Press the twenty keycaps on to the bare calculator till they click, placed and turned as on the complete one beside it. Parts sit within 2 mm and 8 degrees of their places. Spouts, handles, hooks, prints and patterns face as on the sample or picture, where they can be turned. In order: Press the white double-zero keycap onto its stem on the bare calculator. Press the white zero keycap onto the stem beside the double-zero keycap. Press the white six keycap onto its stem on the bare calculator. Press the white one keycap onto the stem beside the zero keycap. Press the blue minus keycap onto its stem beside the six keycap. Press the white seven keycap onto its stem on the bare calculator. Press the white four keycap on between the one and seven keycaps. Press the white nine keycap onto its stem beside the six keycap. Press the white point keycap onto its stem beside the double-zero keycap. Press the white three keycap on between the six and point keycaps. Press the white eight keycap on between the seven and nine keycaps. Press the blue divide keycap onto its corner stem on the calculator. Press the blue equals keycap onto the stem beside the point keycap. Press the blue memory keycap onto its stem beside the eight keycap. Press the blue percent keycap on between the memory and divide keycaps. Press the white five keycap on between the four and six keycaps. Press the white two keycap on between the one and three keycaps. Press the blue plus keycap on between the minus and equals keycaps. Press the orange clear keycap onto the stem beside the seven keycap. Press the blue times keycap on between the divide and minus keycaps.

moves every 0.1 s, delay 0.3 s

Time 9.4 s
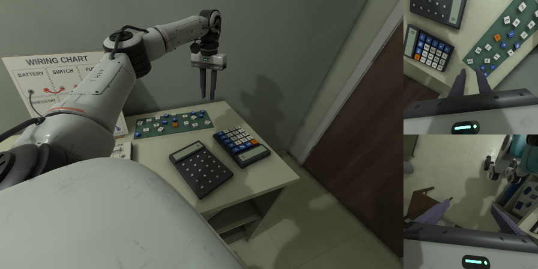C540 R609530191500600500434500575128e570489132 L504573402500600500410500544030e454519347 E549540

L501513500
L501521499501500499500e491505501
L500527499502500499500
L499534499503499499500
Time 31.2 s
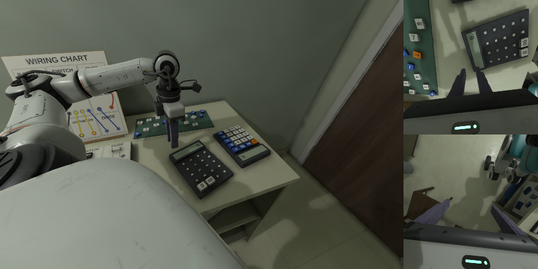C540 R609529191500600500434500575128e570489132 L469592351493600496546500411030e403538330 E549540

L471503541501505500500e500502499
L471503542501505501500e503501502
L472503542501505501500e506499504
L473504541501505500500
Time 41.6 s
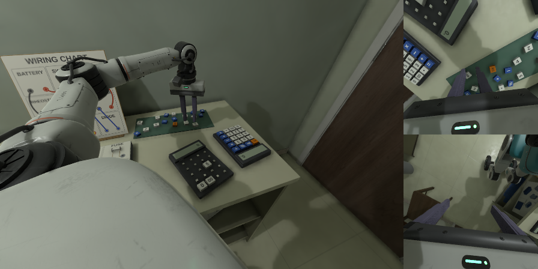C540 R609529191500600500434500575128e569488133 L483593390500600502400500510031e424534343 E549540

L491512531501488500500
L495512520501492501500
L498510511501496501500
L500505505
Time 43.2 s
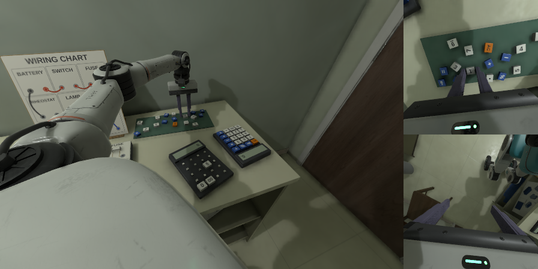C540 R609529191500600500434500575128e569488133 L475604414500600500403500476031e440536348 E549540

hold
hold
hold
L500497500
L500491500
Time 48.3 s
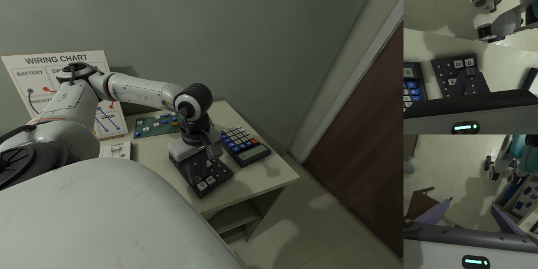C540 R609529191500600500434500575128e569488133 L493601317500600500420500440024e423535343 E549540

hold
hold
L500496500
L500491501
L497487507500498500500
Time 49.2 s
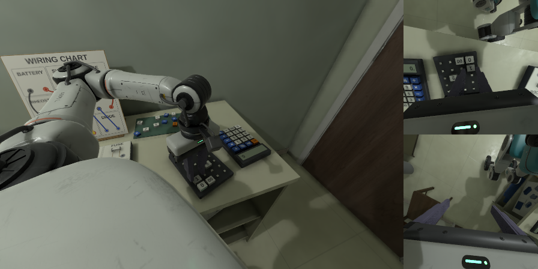C540 R609529191500600500434500575128e569488133 L492597319500600500421500438030e422534342 E549540

L477496545501486500500
L477498546501486501500
L477499546500486501500
L477499546501486500500
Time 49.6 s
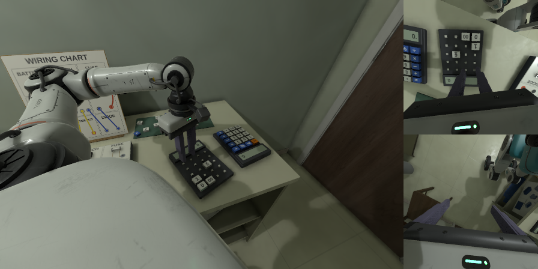C540 R609529191500600500434500575128e569488133 L483592339501600500436500423030e408536334 E549540

L477500546501486500500
L477502545501487501500
L477503546501487501500
L477503546501486500500
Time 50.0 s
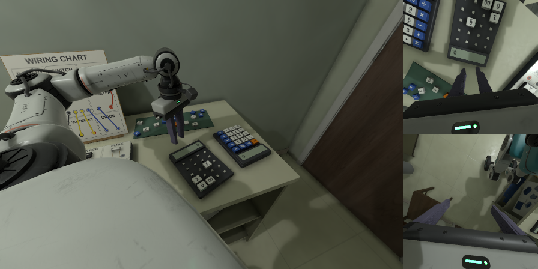C540 R609529191500600500434500575128e569488133 L473592357501600499452500412030e404537331 E549540

L478504546501486500500
L479506545501486500500
L479508545501486501500
L480509541501488501500
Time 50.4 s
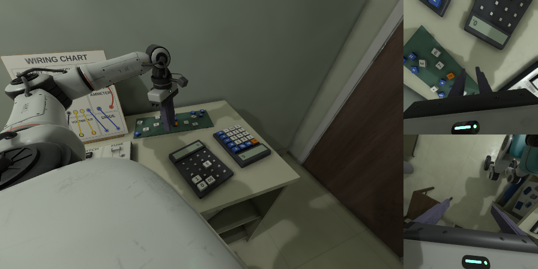C540 R609529191500600500434500575128e569488133 L461593379501600499474499403030e405537332 E549540

L484511535501490500500
L489511525502493500500
L494511515502496501500
L498508507501498501500
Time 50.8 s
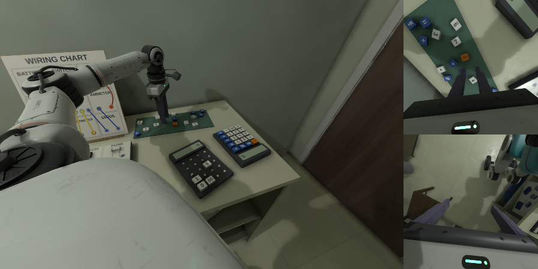C540 R609529191500600500434500575128e569488133 L453597395500600499491499400030e409537335 E549540

hold
hold
hold
L500504500
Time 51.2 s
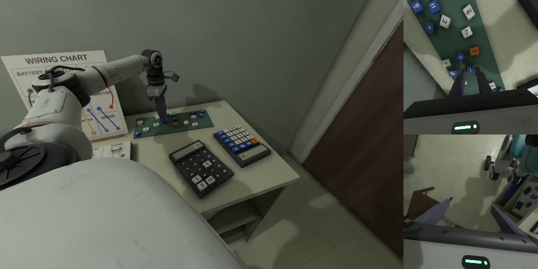C540 R609529191500600500434500575128e569488133 L450601401500600500497500400030e412537337 E549540

L500508500
L500509500
L500507500
hold
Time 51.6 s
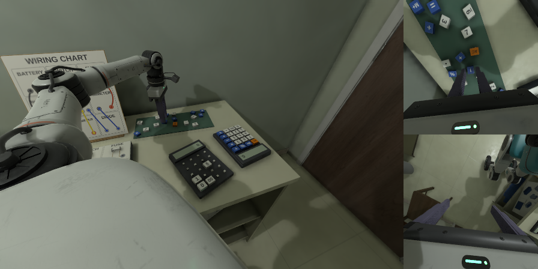C540 R609529191500600500434500575128e569488133 L451602401500600500497500400030e412537337 E549540

L500501500
hold
hold
L500500500500499500470
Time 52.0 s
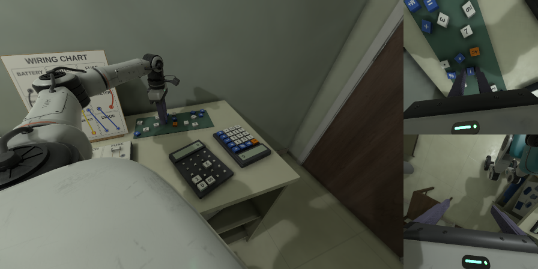C540 R609529191500600500434500575128e569488133 L451604401500600500497500400030e412538337 E549540

hold
hold
hold
L500499501
L500493501
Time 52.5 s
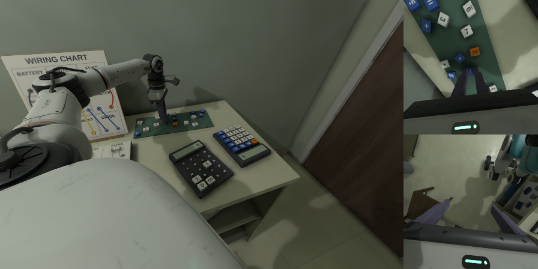C540 R609529191500600500434500575128e569488133 L451604401500600500498500400020e412538337 E549540

L502487499
L507483492500498500500
L513483484500496500500
L522485474500493500500
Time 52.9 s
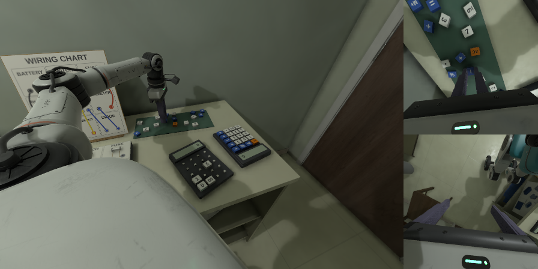C540 R609529191500600500434500575128e569488133 L451601401500600500498500400020e412537337 E549540

L530488467500490500500
L534490463499489500500
L535493461499488499500
L535495460499488499500
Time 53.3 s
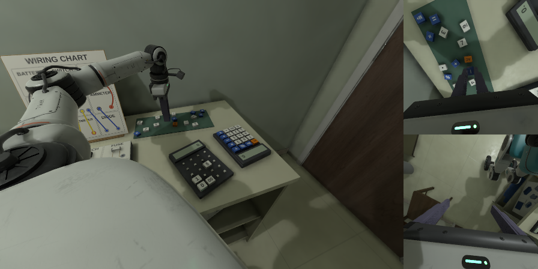C540 R609529191500600500434500575128e569488133 L458595393500600501506501400020e410537336 E549540

L535496460499488499500
L536497460499488500500
L536499460499488500500
L535500460499488499500
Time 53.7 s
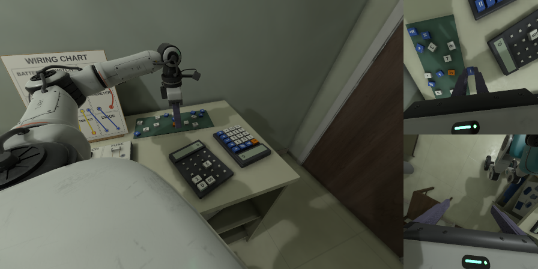C540 R609529191500600500434500575128e569488133 L474592375500600501524501403020e410537336 E549540

Re500500500 L535501461499488499500e520496511
L536503461499488500500
L535504461499488500500
L531507465499489499500
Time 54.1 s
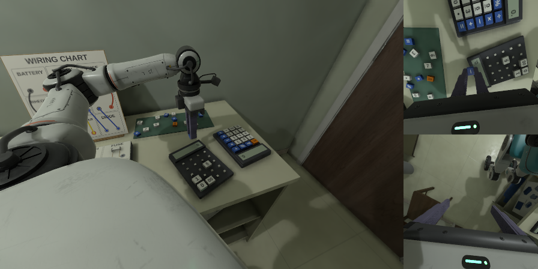C540 R609529191500600500434500575128e569488133 L492592355500600501544501410020e419536341 E549540

L526509471500491499500
L518511480500494500500
L510511489499496500500
L504507495
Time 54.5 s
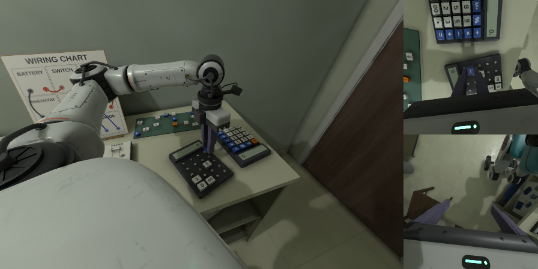C540 R609529191500600500434500575128e569488133 L504594341500600500556500417020e429536345 E549540

hold
hold
hold
L500503501
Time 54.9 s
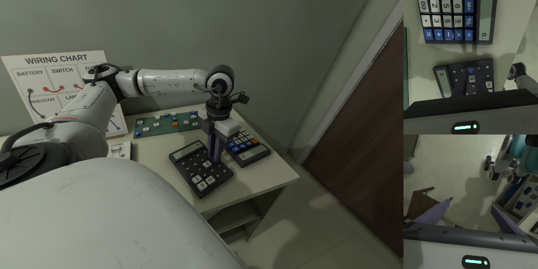C540 R609529191500600500434500575128e569488133 L508598337500600500560500420020e434537347 E549540

L499506501
L499507500
L500507499
L500510500
L500512500
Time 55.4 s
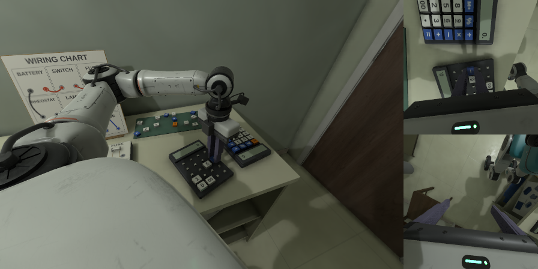C540 R609529191500600500434500575128e569488133 L508599337500600500560500420020e434538346 E549540

L500513501
L500514501500500500500
L500509501
L500503501
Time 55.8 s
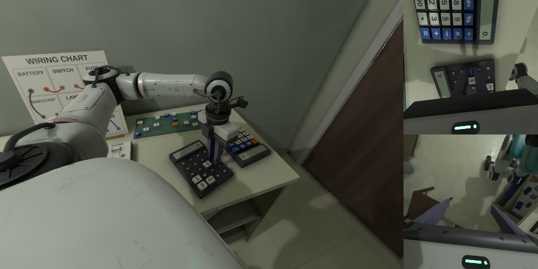C540 R609529191500600500434500575128e570488133 L508601337500600500560500420020e434539347 E549540

L500502501
hold
L500501501
hold
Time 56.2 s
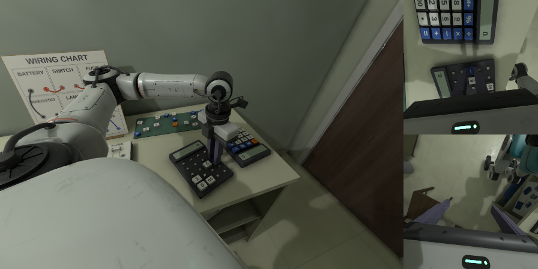C540 R609529191500600500434500575128e569488133 L508601337500600500560500420020e434538347 E549540

L500500500
hold
hold
hold
L500500500500500500515
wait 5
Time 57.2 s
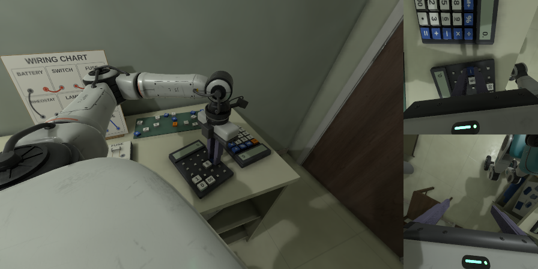C540 R609529191500600500434500575128e569488133 L508601337500600500560500420021e434538346 E549540

hold
L500496501
L500491501
L497486507500501500500
L493484514500503500500
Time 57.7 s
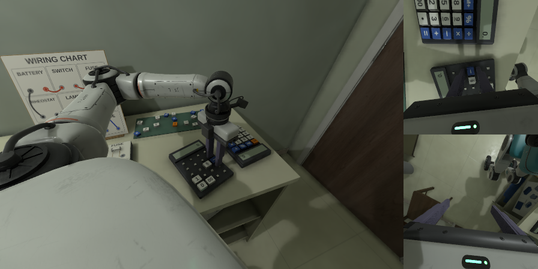C540 R609529191500600500434500575128e569488133 L508601337500600500560500420035e434538346 E549540

L487486526500504500500
L483490537500506500500
L480493542500507500500
L478496544500507500500
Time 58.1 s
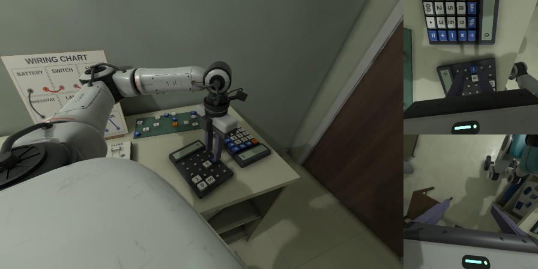C540 R609529191500600500434500575128e569488133 L507596340500600500559500419035e432537346 E549540

L478499545501507500500
L478500545501508500500
L478502545501508501500
L478504545501507501500
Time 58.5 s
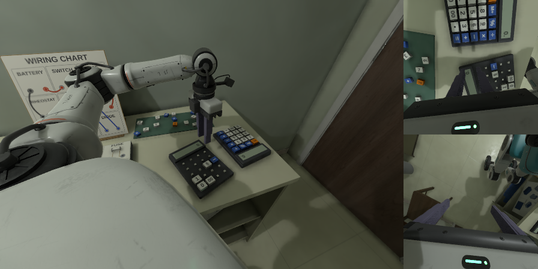C540 R609529191500600500434500575128e569488133 L498592358501600499551499414035e425537344 E549540

L479506545501507500500
L480508544501508500500
L482510540501507500500
L485512534501506500500e507499504
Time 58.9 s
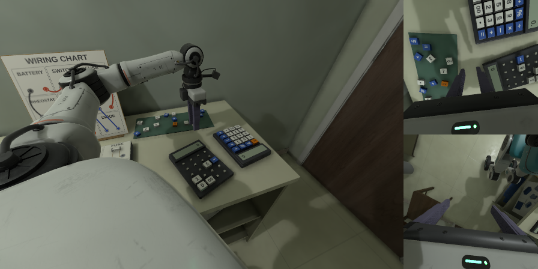C540 R609529191500600500434500575128e569488133 L487593381500600500539500408035e423537343 E549540

L490513523501504501500
L495512513501502500500
L497508506501501500500
L499503502
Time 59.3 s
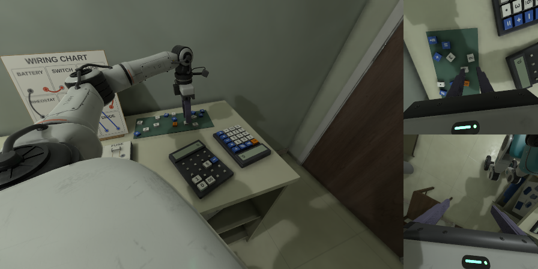C540 R609529191500600500434500575128e570489132 L479598397500600499530499405035e427538344 E549540

hold
hold
L500504500
L500508500
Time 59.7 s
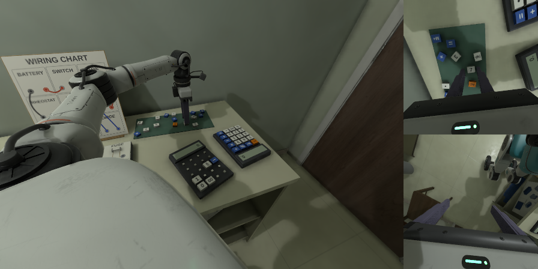C540 R609529191500600500434500575128e570489132 L478601399500600500529500404035e427539344 E549540

L500509499
L501507500
L500504500
hold
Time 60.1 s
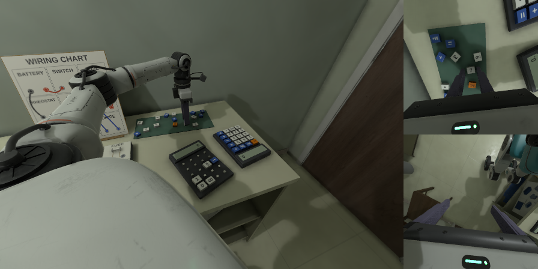C540 R609530191500600500434500575128e569489133 L478603399500600500529500404035e426539344 E549540

hold
hold
L500500500500501500465
hold
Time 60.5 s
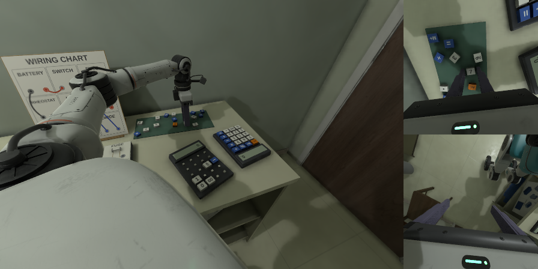C540 R609530191500600500434500575128e569489133 L478605399500600500529500404035e426539344 E549540

hold
hold
hold
hold
L500496500
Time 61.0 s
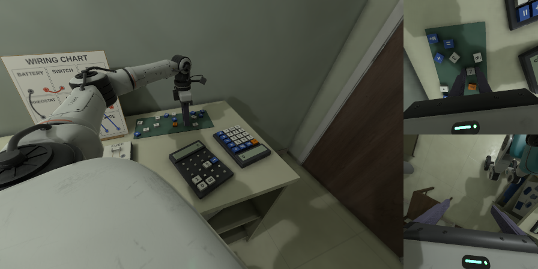C540 R609530191500600500434500575128e569489133 L478605399500600500528500404025e426539344 E549540

L500490500
L501484495500496500500
L502482487500489500500
L502484477500482500500
L503487466499474500500
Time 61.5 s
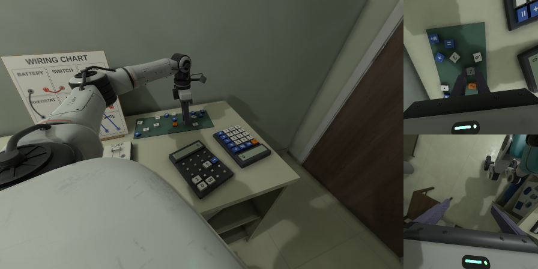C540 R609530191500600500434500575128e569489132 L478602399500600500529500404024e426539344 E549540

L504489460499469500500
L504491458499467500500
L504494457499466500500
L504496457499466500500
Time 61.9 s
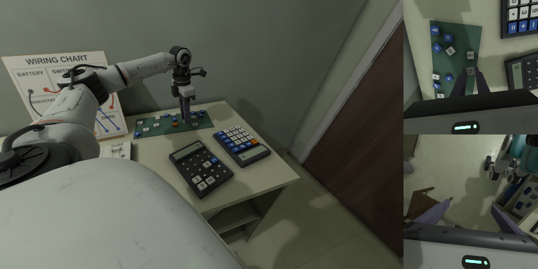C540 R609530191500600500434500575128e570489133 L479595387500600501558501419024e419537341 E549540

L505498456498467500500
L505499456498467500500
L504499457499466500500
L504500457499466500500
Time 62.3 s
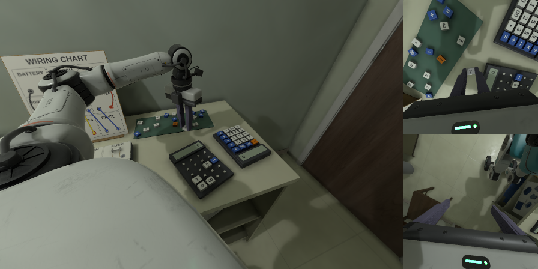C540 R609530191500600500434500575128e570489133 L481592370500600502588501452024e414537338 E549540

L504502457499466500500
L505504457499466500500
L505506459499468499500
L504508464499471499500
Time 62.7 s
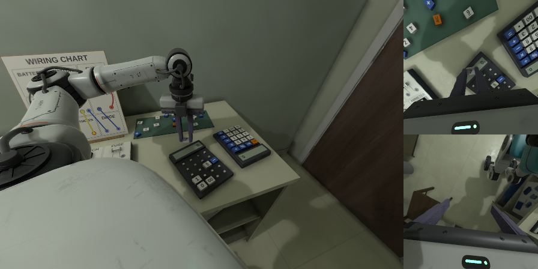C540 R609530191500600500434500575128e570489133 L483592351500600501600500502024e410537336 E549540

L503510472499477500500
L502511482499486500500
L501509491499493500500
L500504497
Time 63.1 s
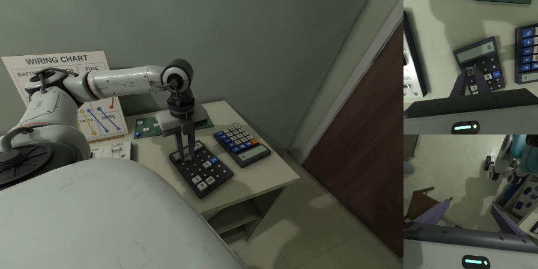C540 R609530191500600500434500575128e570489133 L485595332500600501586499552024e411537336 E549540

L500501500500499500500
L500500500
hold
L500502500
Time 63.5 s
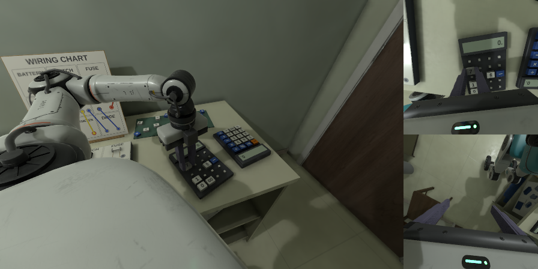C540 R609529191500600500434500575128e569489133 L485598328500600500580500560024e411538336 E549540

L500505500
L500507500
L500507500
L500508500
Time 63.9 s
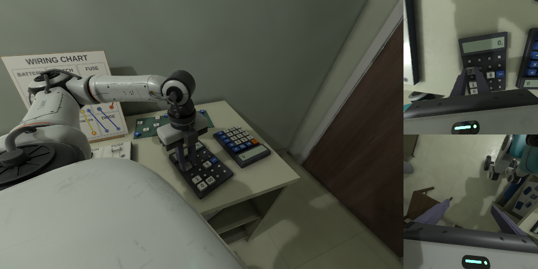C540 R609530191500600500434500575128e569489133 L485599328500600500580500560024e411538336 E549540

L500509500
L500511500
L500513500
L500510500
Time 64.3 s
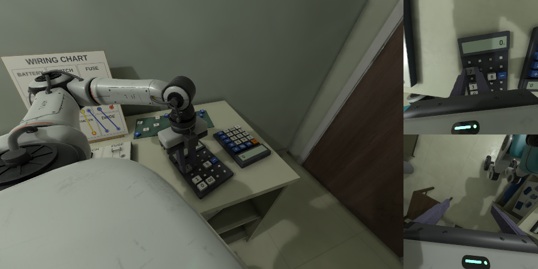C540 R609530191500600500434500575128e569489133 L485601328500600500580500560024e411538336 E549540

L499505500
L499502500
hold
hold
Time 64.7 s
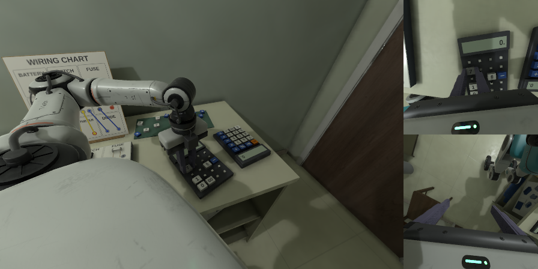C540 R609530191500600500434500575128e570489133 L485602328500600501580500560024e411538336 E549540

hold
L500500500
hold
hold
hold
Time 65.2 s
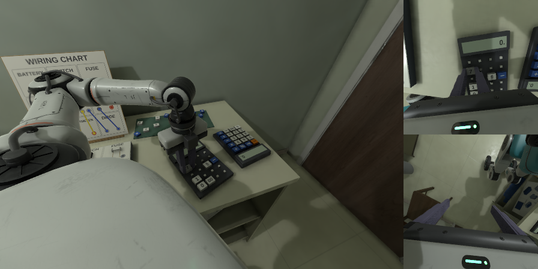C540 R609529191500600500434500575128e569489133 L485602328500600500580500560024e410538336 E549540

L500500500500500500510
hold
hold
hold
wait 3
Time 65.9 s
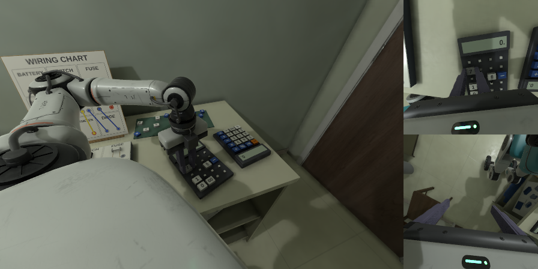C540 R609529191500600500434500575128e569489133 L485602328500600500580500560034e411538336 E549540

L500496500
L499491501
L496487506500501500500
L491485514
L484487524500503500500
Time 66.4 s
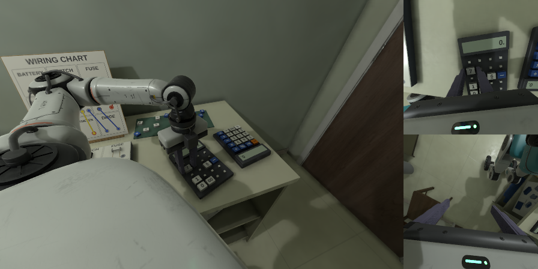C540 R609529191500600500434500575128e569489133 L485600328500600500580500560034e410538336 E549540

L478490533500504500500
L476493539500504500500
L474496541500505500500
L473498541500505501500
